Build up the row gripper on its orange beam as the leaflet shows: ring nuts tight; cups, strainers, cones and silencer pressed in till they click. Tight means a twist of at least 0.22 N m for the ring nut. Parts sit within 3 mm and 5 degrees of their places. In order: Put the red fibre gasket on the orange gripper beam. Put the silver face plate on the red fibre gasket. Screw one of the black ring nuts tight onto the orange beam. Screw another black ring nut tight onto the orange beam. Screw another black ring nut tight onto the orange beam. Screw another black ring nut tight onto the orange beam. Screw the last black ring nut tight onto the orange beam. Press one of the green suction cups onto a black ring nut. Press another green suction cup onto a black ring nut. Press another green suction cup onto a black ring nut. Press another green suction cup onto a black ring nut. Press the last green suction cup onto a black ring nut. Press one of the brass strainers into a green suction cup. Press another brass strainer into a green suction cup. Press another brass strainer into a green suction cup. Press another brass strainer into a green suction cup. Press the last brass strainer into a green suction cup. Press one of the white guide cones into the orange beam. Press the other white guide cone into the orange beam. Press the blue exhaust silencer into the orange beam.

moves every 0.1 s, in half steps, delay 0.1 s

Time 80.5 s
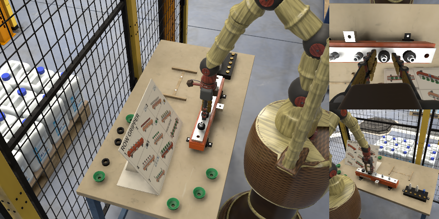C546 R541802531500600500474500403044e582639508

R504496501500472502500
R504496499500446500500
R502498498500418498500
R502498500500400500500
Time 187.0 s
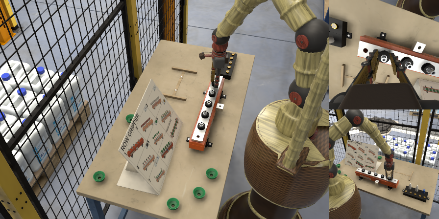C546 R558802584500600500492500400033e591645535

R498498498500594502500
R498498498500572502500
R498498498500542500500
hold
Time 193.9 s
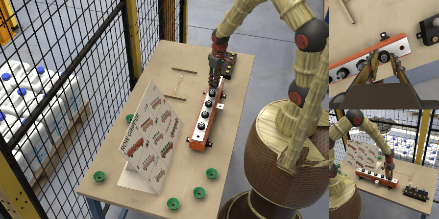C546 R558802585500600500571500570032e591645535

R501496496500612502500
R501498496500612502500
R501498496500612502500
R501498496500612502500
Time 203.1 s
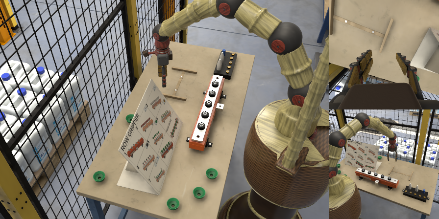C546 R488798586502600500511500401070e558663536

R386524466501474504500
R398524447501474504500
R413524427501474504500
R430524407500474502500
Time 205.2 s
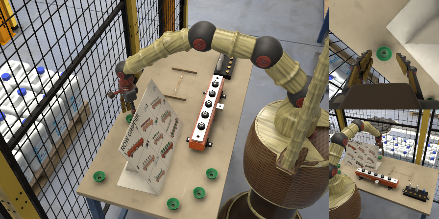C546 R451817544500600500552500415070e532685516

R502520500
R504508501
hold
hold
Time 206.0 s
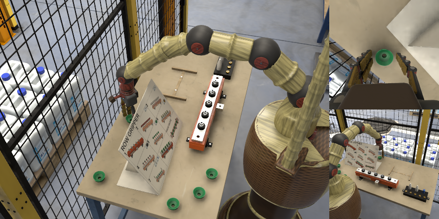C546 R451823544500600500552500415070e531688517

R504496501
hold
hold
hold
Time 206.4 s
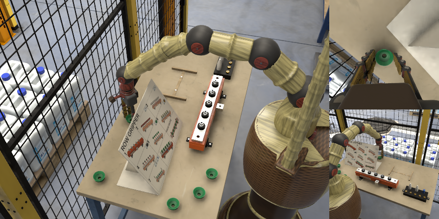C546 R451823544500600500552500415048e531688517

hold
hold
hold
hold
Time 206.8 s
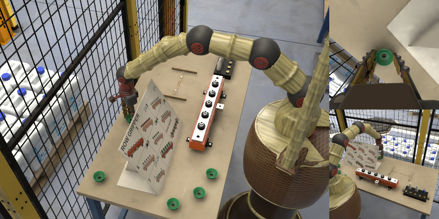C546 R451823544500600500552500415047e531688517

hold
hold
R504496501
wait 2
R504478501
R504458501
R504428501
R504410501
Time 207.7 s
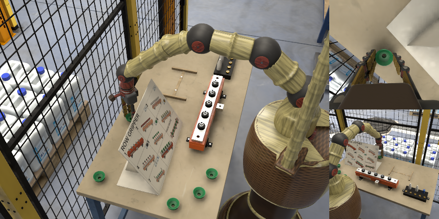C546 R451819544500600500552500415047e532686516

R502396500
R504394501
R504392501
R504390501
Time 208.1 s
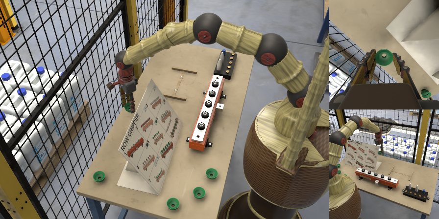C546 R451800544500600500552500415047e537673515

R502390500
R504390499
R506392499500498500500
R510392497
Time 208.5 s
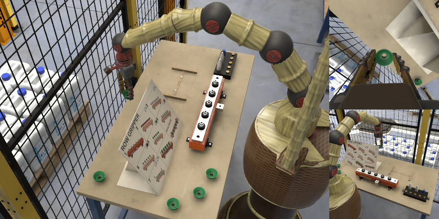C546 R451778544500600500552500415047e543662513

R523396491500496498500
R538398485500492498500
R560412478500486500500
R581430473498482500500
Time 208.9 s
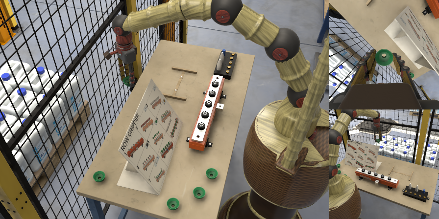C546 R455756543500600501555501417047e551651510

R602456466498476498500
R612476461500472498500
R621496456500472498500
R626506453500470498500
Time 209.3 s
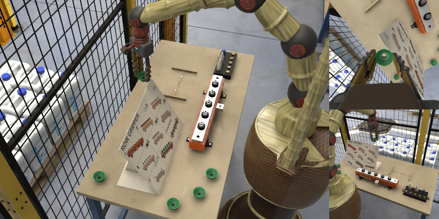C546 R474746536499600500568501427047e568637503

R630514454499470496500
R630516454499470496500
R628520453498470498500
R623526455500470498500
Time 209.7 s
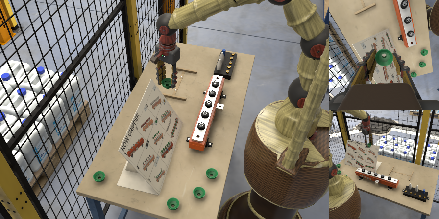C546 R501749526499600500582501443047e588627496

R615538460500472498500
R602552464500476498500
R583574469498480498500
R564590477498484498500
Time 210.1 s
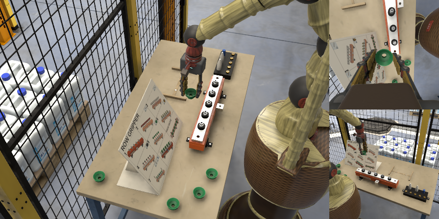C546 R524757517499600501592501461047e604624491

R542600486500490498500
R527602492500494500500
R515590496
R508572499
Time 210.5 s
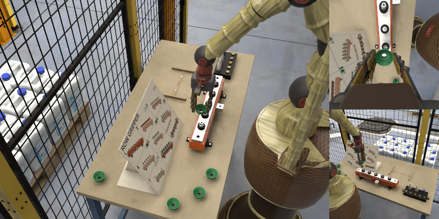C546 R534778514501600500595499469047e598628493

R504548501
R504530499
R504512499
hold
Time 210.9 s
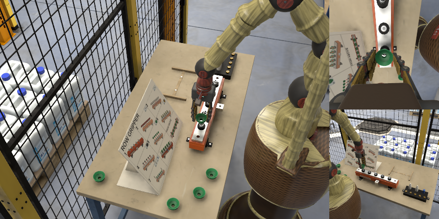C546 R535790513501600500595499469047e590633496

hold
hold
R503504505
R507510507
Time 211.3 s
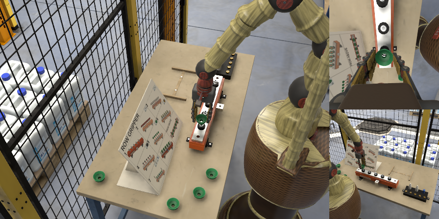C546 R535791513500600500595500469047e589633496

R507514505
R504510503
R504510501
hold
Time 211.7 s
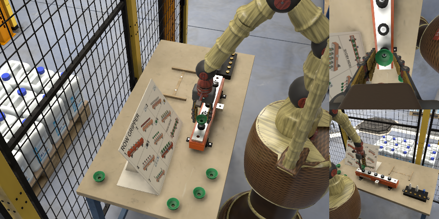C546 R535792514500600500595500469047e588634497

hold
R504506503
R505502505
R503502505
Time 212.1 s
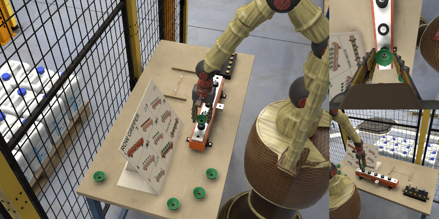C546 R535792514501600500595499469047e588634497

R502502500
hold
R505502497
hold
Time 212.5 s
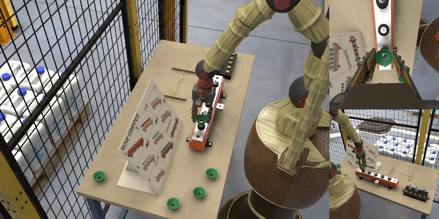C546 R535792514500600500595500469047e588634497

R506502499
R506504501
hold
R504504501
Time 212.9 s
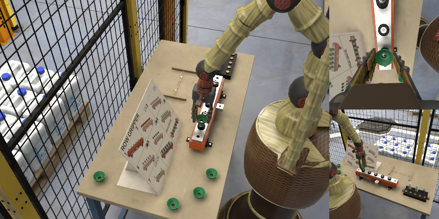C546 R535792514500600500595500469047e588634497

R502504500
R502504498
R503506496
R504508499
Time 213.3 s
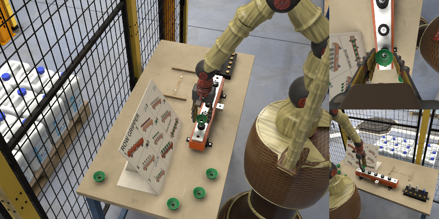C546 R535792514501600500595499469047e588634497

R504510499
hold
hold
R504506501
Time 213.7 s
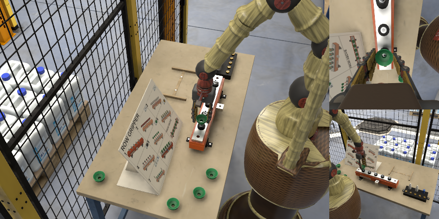C546 R535792514500600500595500469047e588634497

R504502501
hold
R502500498
R503502496
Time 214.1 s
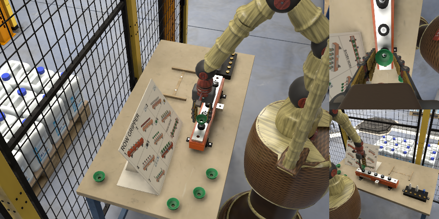C546 R535792514501600500595499469047e588634497

hold
R505502497
R506502497
R506502501
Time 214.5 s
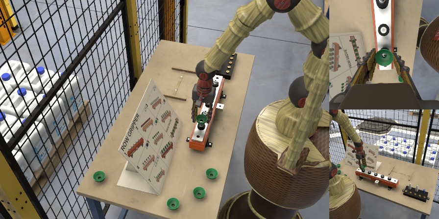C546 R535792514500600500595500469047e588634496

hold
R502504502
R500504500
R502504498
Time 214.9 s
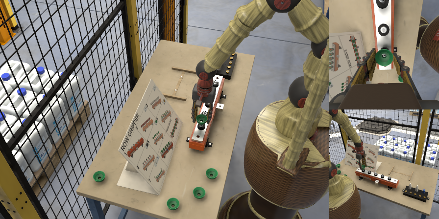C546 R535792514500600500595500469047e588634497

R503504496
R505504497
R506504499
R506504501
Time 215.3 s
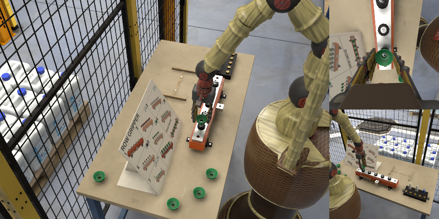C546 R535792514500600500595500469047e588634496

R506506503
R504508501
R504510499
hold
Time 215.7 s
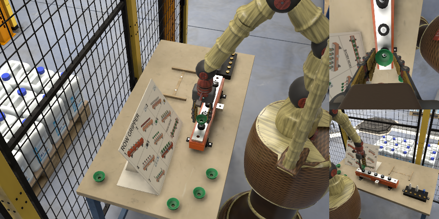C546 R535792514500600500595500469047e588634497

hold
R504504499
R504496499
R504490499
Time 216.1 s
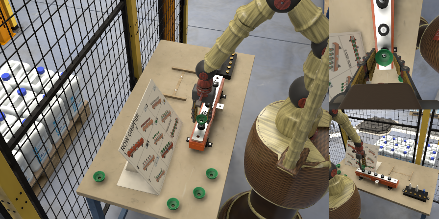C546 R535792514500600500595500469047e588634497

R504484499
R504486501
hold
hold
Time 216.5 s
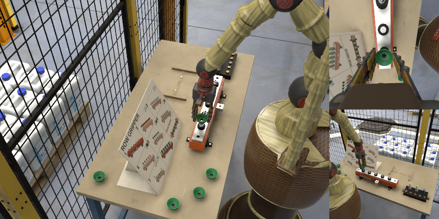C546 R535790514500600500595500469047e590633496

hold
hold
R504504501
R506510503
